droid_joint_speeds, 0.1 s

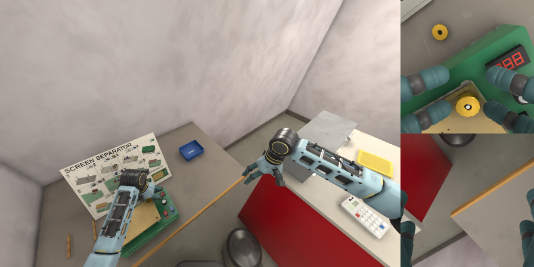R joints 47 61 -56 116 70 -94 -42, 418 -258 255, 0 0 -100, 0 100 0, 112, tips 19 -66 131, 19 66 131, -19 66 131, -19 -66 131. L joints -4 7 -2 106 7 -96 97, 403 245 96, 9 -1 -100, 5 -100 1, 29, tips 18 23 109, 19 -22 109, -19 -22 109, -19 23 109. Torso joints 920. Base. Head 0 43. Camera 136 -1 776, 73 0 -68, 0 -100 0

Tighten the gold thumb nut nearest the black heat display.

[0.00, 0.00, 0.00, 0.00, 0.00, 0.00, 0.00, 0.00, 0.000, 0.000, 0.000, 0.000, 0.000, 0.000, 0.000, 0.000, 0.000, 0.000, 0.000, 0.000, 0.00, -0.31, 0.22, 0.01, -0.36, -0.02, 0.76, 0.74, 0.000, 0.000, 0.000, 0.000, 0.000, 0.000, 0.000, 0.000, 0.000, 0.000, 0.000, 0.000, 0.000, 0.000, 0.000, 0.00, 0.00, 0.00]
